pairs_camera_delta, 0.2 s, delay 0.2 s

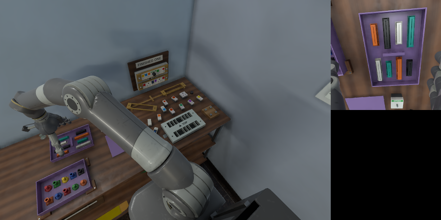R -569 149 826, 1 65 76, -36 -71 61, 152, tips 0 -102 171, 30 98 173, 0 99 173, -30 99 173. Base. Camera 843, 0 -65 -76

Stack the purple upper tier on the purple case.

position x=-6 y=+14 z=+53 rotation rx=+0.1 ry=-4.6 rz=-4.8 thumb thumb_x=+0 thumb_y=+0 thumb_z=+0 index index_x=+0 index_y=+0 index_z=+0 middle middle_x=+0 middle_y=-1 middle_z=+0 ring ring_x=+0 ring_y=+0 ring_z=-1 | base forward=+0 left=+0 turn_left=+0.0
